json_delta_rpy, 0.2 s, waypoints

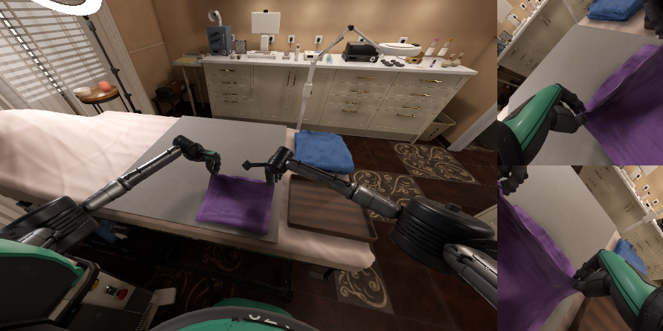R 558 10 869, -6 -7 -100, 97 22 -8, 0, tips 15 39 125, 21 53 126, 4 52 126, -13 47 122, -27 48 110. L 567 255 872, -8 2 -100, -97 24 8, 4, tips 16 -41 124, 21 -57 125, 4 -63 125, -12 -55 122, -27 -57 109. Base. Head 10 42. Camera 100 15 1401, 70 13 -70, 17 -98 -1

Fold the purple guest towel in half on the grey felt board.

{"right": {"position": {"x": 13.3, "y": -0.7, "z": -20.3}, "rotation": {"roll": -0.5, "pitch": 2.9, "yaw": -0.1}, "thumb": {"thumb_x": 1.6, "thumb_y": 19.1, "thumb_z": -6.8}, "index": {"index_x": -1.2, "index_y": -11.4, "index_z": -4.2}, "middle": {"middle_x": 0.6, "middle_y": -5.0, "middle_z": -2.7}, "ring": {"ring_x": 0.0, "ring_y": -0.1, "ring_z": 0.0}, "little": {"little_x": 0.1, "little_y": 0.0, "little_z": 0.0}}, "left": {"position": {"x": 13.8, "y": -0.1, "z": -19.3}, "rotation": {"roll": 0.8, "pitch": 2.7, "yaw": 0.2}, "grip": 0.00, "thumb": {"thumb_x": 0.1, "thumb_y": -11.5, "thumb_z": -4.1}, "index": {"index_x": -1.0, "index_y": 9.0, "index_z": -3.0}, "middle": {"middle_x": 0.6, "middle_y": 3.6, "middle_z": -1.1}, "ring": {"ring_x": 0.0, "ring_y": 0.1, "ring_z": 0.0}, "little": {"little_x": 0.0, "little_y": 0.1, "little_z": 0.0}}, "base": {"forward": 0.1, "left": 0.0, "turn_left": 0.0}}
